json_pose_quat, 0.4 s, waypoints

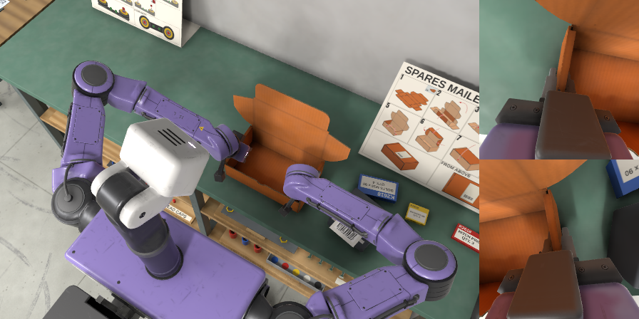R 493 -115 24, 46 -2 -89, -1 -100 2, 13. L 490 121 23, 46 2 -89, 0 -100 -2, 13. Base. Camera -56 -247 1131, 41 28 -87, 52 -85 -3
{"right": {"position": [0.493, -0.115, 0.024], "rotation": [0.009, 0.971, -0.002, 0.238], "gripper": 0.013}, "left": {"position": [0.490, 0.121, 0.023], "rotation": [0.011, -0.971, 0.002, -0.237], "gripper": 0.013}, "base": [0.000, 0.000, 0.000]}

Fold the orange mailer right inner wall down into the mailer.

{"right": {"position": [0.495, -0.116, 0.060], "rotation": [0.021, 0.969, -0.004, 0.245], "gripper": 0.028}, "left": {"position": [0.490, 0.122, 0.072], "rotation": [0.032, -0.973, 0.013, -0.230], "gripper": 0.028}}
